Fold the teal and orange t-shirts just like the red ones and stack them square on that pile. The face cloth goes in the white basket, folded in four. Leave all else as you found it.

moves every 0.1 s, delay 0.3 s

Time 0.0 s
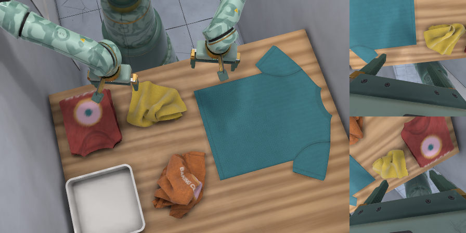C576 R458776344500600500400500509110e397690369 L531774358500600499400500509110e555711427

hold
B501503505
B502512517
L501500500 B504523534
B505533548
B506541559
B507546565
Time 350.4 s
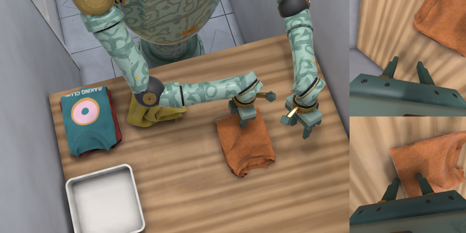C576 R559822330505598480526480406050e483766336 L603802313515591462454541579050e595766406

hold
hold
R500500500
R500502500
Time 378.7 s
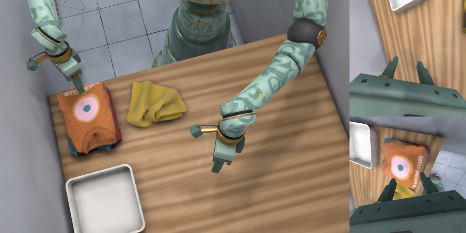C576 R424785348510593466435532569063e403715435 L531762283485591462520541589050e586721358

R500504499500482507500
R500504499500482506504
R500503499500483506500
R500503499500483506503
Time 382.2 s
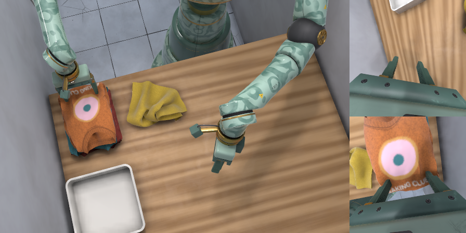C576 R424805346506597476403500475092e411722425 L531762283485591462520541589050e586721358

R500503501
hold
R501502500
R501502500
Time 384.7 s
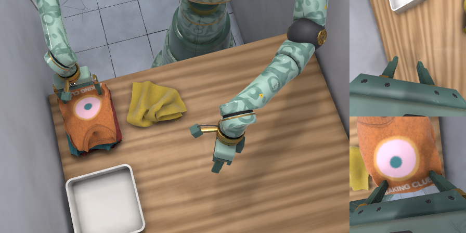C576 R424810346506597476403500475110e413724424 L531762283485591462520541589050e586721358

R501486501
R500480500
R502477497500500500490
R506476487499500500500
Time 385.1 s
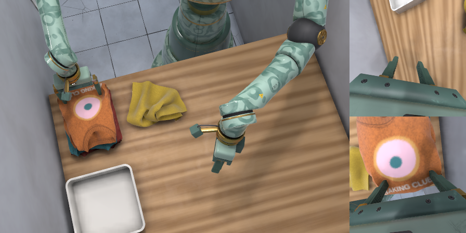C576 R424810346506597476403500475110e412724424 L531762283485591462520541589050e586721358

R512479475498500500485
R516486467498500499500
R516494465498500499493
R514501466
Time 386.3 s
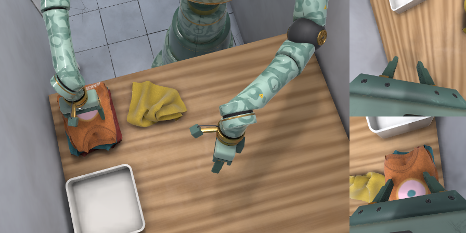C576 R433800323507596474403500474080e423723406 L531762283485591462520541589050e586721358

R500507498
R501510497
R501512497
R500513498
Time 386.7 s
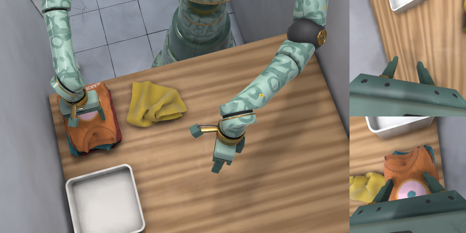C576 R433801322507596474403500474080e424723405 L531762283485591462520541589050e586721358

R500512500
R500509501
R500506500499500500504
R498503499
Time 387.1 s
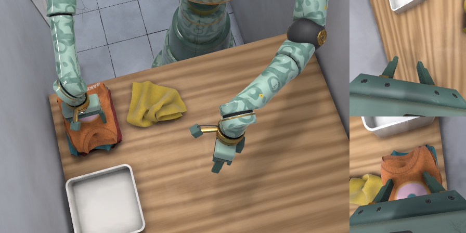C576 R433806321507596474403500474080e428724403 L531762283485591462520541589050e586721358

R496501498500500500503
R495499497
R494499496
R494500497
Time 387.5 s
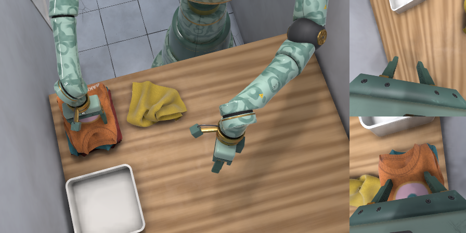C576 R433808321507596473403500474084e429725402 L531762283485591462520541589050e586721358

R495500497
hold
hold
hold
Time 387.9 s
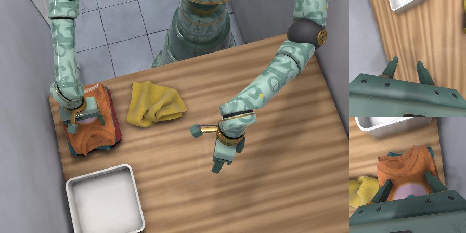C576 R430808319507596473403500474087e430724400 L531762283485591462520541589050e586721358

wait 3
R500494500 L500500502
R500486500 L499502505
R500479500 L498504509
R500476501500499500496 L496505512
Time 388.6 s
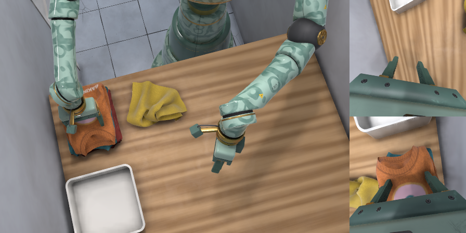C576 R430808319507596473403500474087e431724399 L531762283485591462520541589050e586721358

R502478502500495501500 L495507516501500500500
R504484504501490503494 L495510518502500501500
R509488508502485504500 L493514521503500501500
R515490512502482505493 L491517524504500501500
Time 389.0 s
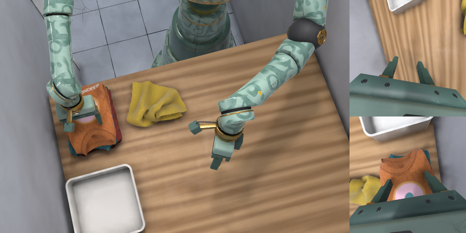C576 R430801319507596473403500474083e426722402 L530763286485591462520541589050e587723360

R520492517502481505500 L489518527505500501500
R523493519502481505494 L488520529505500501500
R525494522503481505500 L487521530504500501500
R525495523503481505494 L488520529504500502500
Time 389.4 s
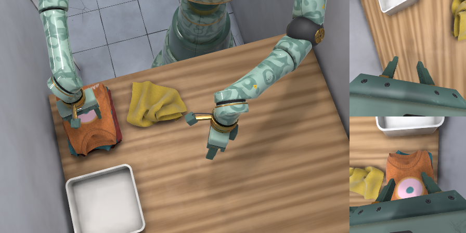C576 R434795322506597476410495456070e422721404 L527769295484592465519537591050e587727364

R524497522503481505500 L489518528504500502500
R522499521503481504495 L489517527505501501496
R521501522503480504500e496498503 L489516527505501500500
R519502523502480504495 L490515525504500500497
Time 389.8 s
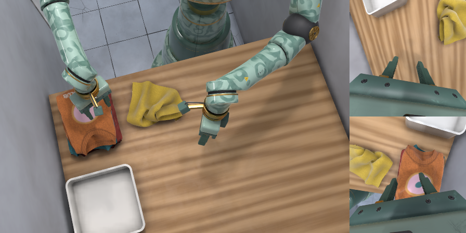C576 R444792330505598481426491433058e419721408 L522777306483594471519532593050e587733369

R518502523502480503500 L491514525504500500500
R519503524503481503495 L491514524504500500497
R519504525503481503500 L491514525504501500500
R519505526503481504495 L491513524504501500497
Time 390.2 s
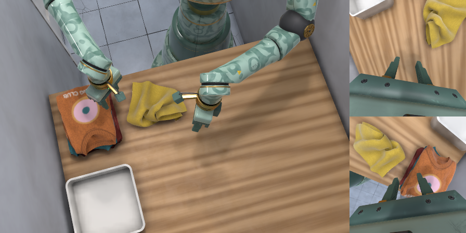C576 R452792339503599485449489415048e418721410 L518784317482596477519526595043e585736374

R518506527503480504500 L491512524504500500500
R517508527502481503500 L492511523504500500500
R514507523502484502500 L494509519504500500500
R510505517502489502500 L495506514
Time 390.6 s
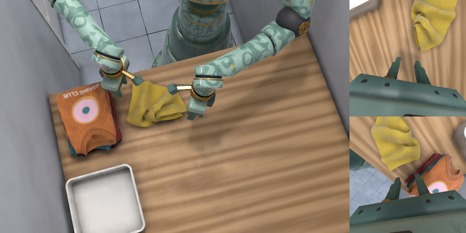C576 R460794349502599489475490404038e417722412 L514790328482597483520521596037e584739378

R506503509501494501500 L497503507
R502501503500498500497
R500500500500500500500
hold
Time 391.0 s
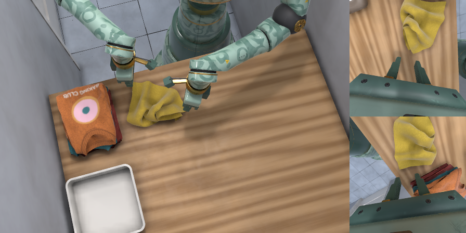C576 R466797359500600492498492400038e418724414 L512794335482598487520516597037e583741382

hold
hold
R500502500 L500502500
R500508500e500509499 L500509500e501508499
R501517501e499517499 L500517501e502517497
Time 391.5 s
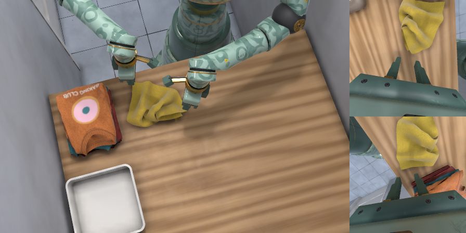C576 R467797359500600493499493400035e418724414 L511794336482598487520516597037e582741382

R501524501e499523499 L501525501501500500500e503523497
R500527500e500524499 L500527500e502522497
R500526500e500524499 L500526500e502522498
R500522500e499522498 L500521500e502522498
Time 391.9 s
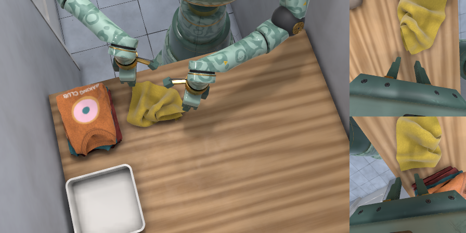C576 R467802359500600493499493400035e418728414 L511800336482598488520516597037e583745381

R500518500e497521498 L500518500e503522497
R500512500e496517498 L501512500e504519496
L501503499
L500499500
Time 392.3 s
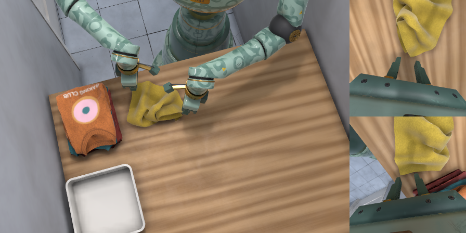C576 R467813359500600493499493400035e418737413 L511810336482598488520515597037e583754380

R500499501
hold
hold
R501500501 L499501501501497500500
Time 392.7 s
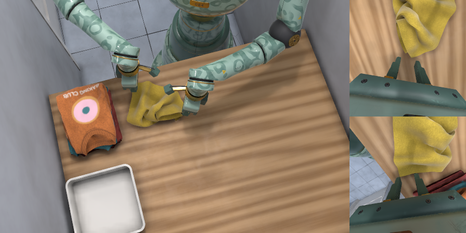C576 R467815359500600493499493400035e417742413 L511812336482598488520515597037e584759379

R501501503 L498501503503492500497
R502502504501501500500 L496503504504487499500
R501503504 L495505505506484499500
R502504504501502500500 L495507505507482499500
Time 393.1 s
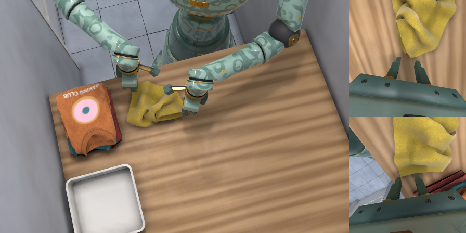C576 R467815359500600493499493400035e417742413 L511812336482598489517514598036e584759379

R501506504 L496508505507481498500
R502507503 L496509504506482498500
R501507503500501500500 L497509503506482498500
R501508502501502500500 L498511503506482499500
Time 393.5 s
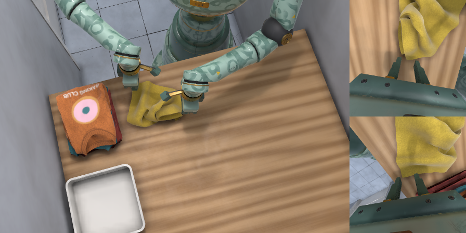C576 R468816361500600494497494400035e417742413 L509815338486599494493505600034e579759381

R501510501 L498511503506483499500
R501512501 L498514502504489499500
R500514501 L499515501
R500513500 L500513500
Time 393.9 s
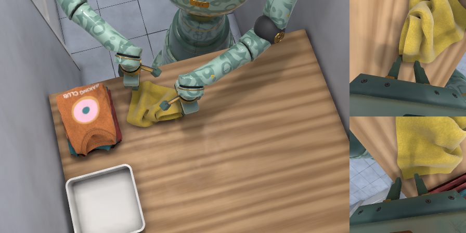C576 R468820362500600495495495400035e418743414 L508819339489599499468497595034e573759382

R500510500 L500510500
L500506500
R500502501
hold
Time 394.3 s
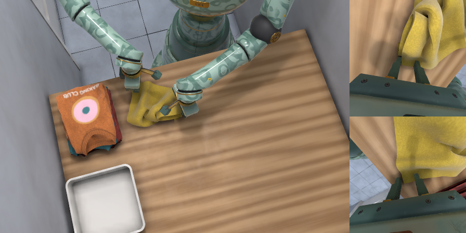C576 R468825362500600495495495400035e420746414 L508825340490599501462495592034e570759382

hold
hold
R500500500 L500501501
R500502500 L500502501
R500503500 L500502500
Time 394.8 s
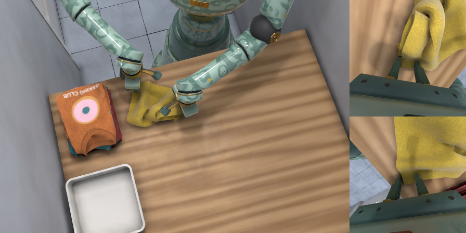C576 R468826362500600495495495400035e421746414 L508826340490599501462495592034e570758382

L500502500
R500502500
R500502500
R500503500500500500497 L500502500
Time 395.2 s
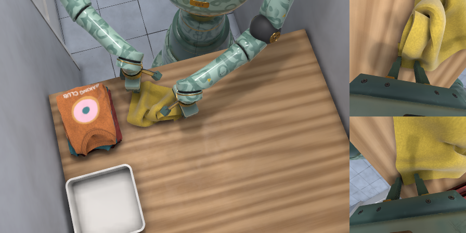C576 R468827362500600495495495400035e421746414 L508826340490599501462495592034e570758382

R500503500
hold
R500502500500500500495 L500502501500500500492
R500502499 L500502502
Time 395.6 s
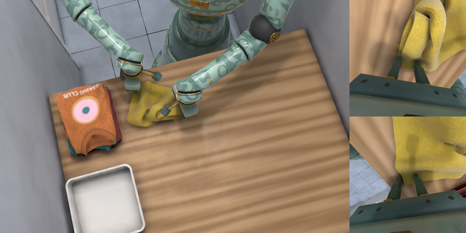C576 R468828362500600495495495400032e422747414 L507827340490599501462495592034e570758382

R500502498501500500494 L499502503500500500490
R500502497 L499502504501500500495
R500502497500500500494 L499502504501500500496
R499502497500500500500 L499502504
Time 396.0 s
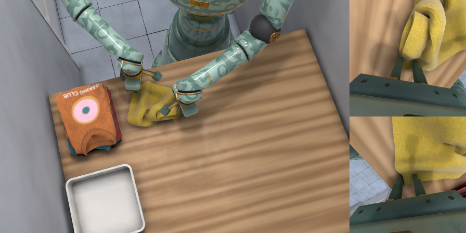C576 R468828362500600494495494400027e422747414 L507827340490599501462496592027e570758382

R499502497501500500495 L499502504500500500491
R499502496 L499502504
R499502496500500500497 L499502504501500500497
R500502496 L499502504
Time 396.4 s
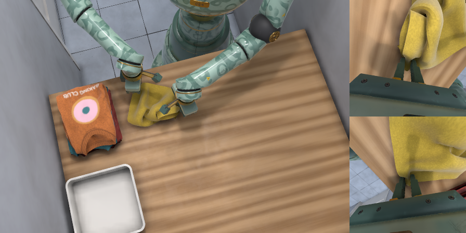C576 R468828360500600494495494400011e422747413 L507827341490599501462495592009e570759383

R500502497 L499502504
L499502503
hold
R499501499 L500502501500500500490
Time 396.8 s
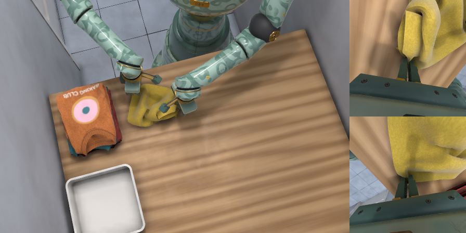C576 R468828359500600495495495400007e423747412 L506827342489599501462495592006e570759384

hold
R500502499 L500503501
hold
L500502501
hold
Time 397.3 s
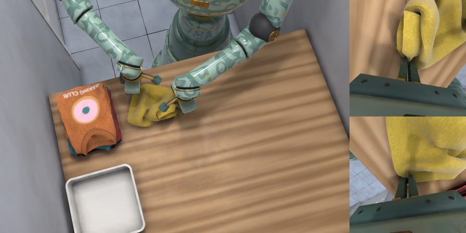C576 R468828358500600495495495400007e423747412 L506827343490599501462495592005e570759384

hold
hold
hold
hold
hold
L500503501
hold
hold
L500502501
hold
hold
hold
hold
hold
L501503501
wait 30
R500495500 L501496500
R500487500 L502488500
R500477498500500501500 L504478499501499499500
R501470497 L505472499501498499500
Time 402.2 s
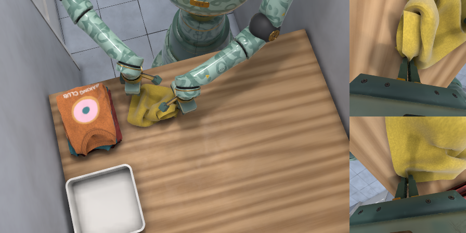C576 R468828358500600495495495400007e423747412 L506827343489599501462495592005e570759384

R502468495500501500500 L507470496500494500500
R503469492499503500500 L509470494500489500500
R505471488499503500500 L512471491500485500500
R506471484498503500500 L514472488499484501500
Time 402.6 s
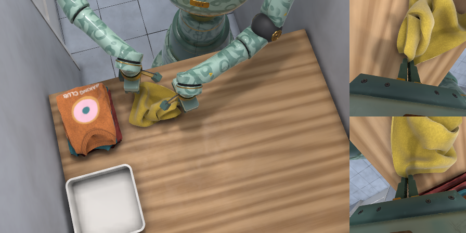C576 R468818357499600494495494400006e420744411 L508817342490599501460495592005e571760385

R508472481498503500500 L516472485499483501500
R509473479498503500500 L517472485500482501500
R509473479498503500500 L516473485500483500500
R509473481498503501500 L515474485499483500500
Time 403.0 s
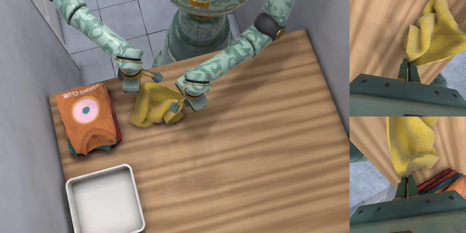C576 R470805352499600492491492401006e419740407 L513806338488599498443495582005e574761386

R510473482498503501500 L515474485498483501500
R510473482498503500500 L515473485498483501500
R511473482497503500500 L515473485498484501500
R511473482497503500500 L515473485499484501500
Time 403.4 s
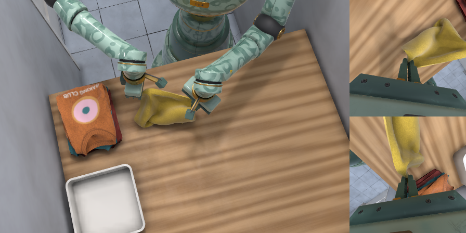C576 R473794343498599489486489402006e421736400 L519794332488599494424494565005e574761386

R513474482497503500500 L516474484499483501500
R513475482498503500500 L515475484498483501500
R511479486498502501500 L513479487498486501500
R508484490 L509485491499490501500
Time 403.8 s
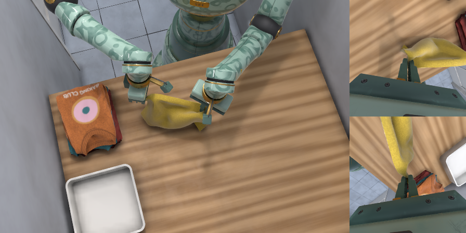C576 R478783336497599486482485403006e425732393 L525783325487599490412493546005e571760385

R504492495499501500500 L504491495
hold
hold
hold
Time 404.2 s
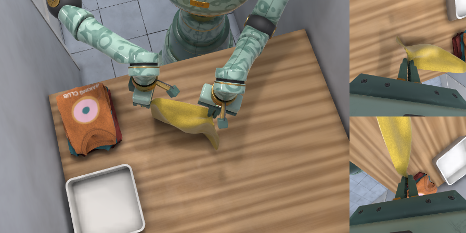C576 R481776331496599484480483403006e429727387 L530776321487598486405492531005e566758384

L501500501
R500498500 Le504500499
R500494500e499490499 L500494500e504495498
R500486500e497476498 L500486500e503486499
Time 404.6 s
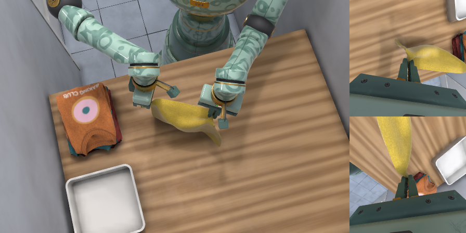C576 R482775330496599483480483404006e429727386 L530775320488598486405492530005e565758384

R500477501e497466497 L500477501500499500500e500478500
R500472501e497462497 L500473501e497475501
R500472501e498464498 L500472501e496475501
R500475500e499467498 L500475500e499476501
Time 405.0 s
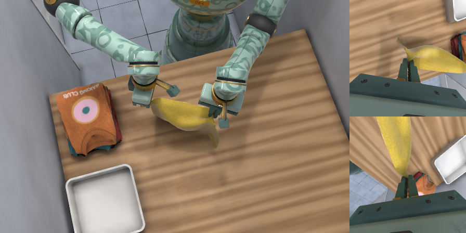C576 R482772330496599483480483404006e428723386 L530771320488598486405492530005e566756383

R500479500e499470499 L500478500e503477500
R500485500e500474500 L501485501e508480500
Re500482500 L501492501e508487500
R501498501
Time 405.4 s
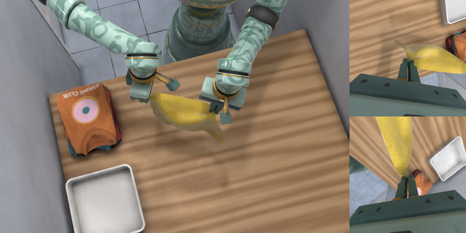C576 R482761330496599483480483404006e427707385 L530761320488598485405493529005e565745384

hold
hold
hold
hold
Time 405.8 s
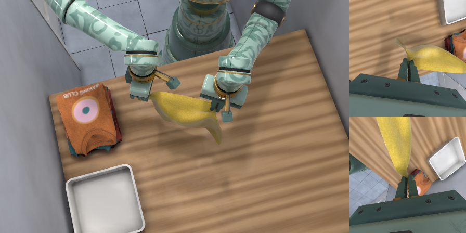C576 R482758330496599484480483404006e427700385 L530758320488598486405493529005e568740383

R500499501
hold
hold
hold
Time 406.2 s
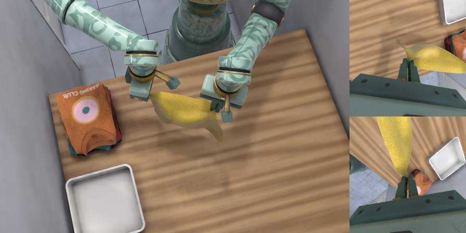C576 R482758330496599483480483404006e427700385 L530758320488598485405493529005e567740384

hold
hold
hold
hold
